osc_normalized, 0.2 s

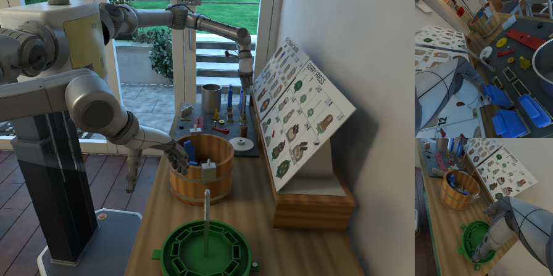R 461 -407 1055, 0 0 -100, 68 73 0, 104, tips 9 -10 133, 25 112 135, 6 113 135, -11 113 131. L 633 473 941, 14 2 -99, -12 99 0, 11, tips 15 -31 134, 16 -68 136, 7 -48 68, -11 -47 60. Base. Camera 653 -925 1463, -12 86 -50, 99 15 2

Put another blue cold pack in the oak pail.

[0.000, 0.000, 0.000, 0.000, 0.000, 0.000, -1.00, 0.000, 0.000, 0.000, 0.000, 0.000, 0.000, 0.000, 0.000, 0.000, 0.000, 0.000, 0.000, 0.001, 0.000, 0.109, 0.000, 0.000, 0.000, 1.00, 0.000, 0.000, 0.000, 0.000, 0.000, 0.000, 0.000, 0.000, 0.000, 0.000, 0.000, 0.000, 0.000, 0.000, 0.000]
